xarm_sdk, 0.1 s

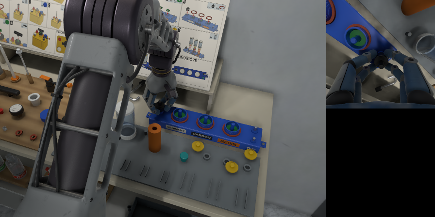R 930 50 63, 1 2 -100, -69 73 1, 16, tips 18 -16 146, 18 16 146, -18 16 147, -18 -17 146. Camera 287 -162 748, 66 21 -72, 32 -95 2
arm.set_servo_cartesian([930.1, 50.0, 62.6, 179.5, 1.1, -136.5])
arm.set_gripper_position(106)
arm.move_thumb(18.0, -15.7, 146.2)
arm.move_index(18.4, 16.0, 146.4)
arm.move_middle(-18.4, 16.0, 147.0)
arm.move_ring(-18.4, -16.9, 146.1)

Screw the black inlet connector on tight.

arm.set_servo_cartesian([930.1, 50.0, 62.6, 179.1, 0.7, -159.7])
arm.set_gripper_position(94)
arm.move_thumb(18.0, -13.0, 146.2)
arm.move_index(18.4, 17.5, 146.4)
arm.move_middle(-18.4, 15.5, 146.0)
arm.move_ring(-18.4, -12.9, 146.1)
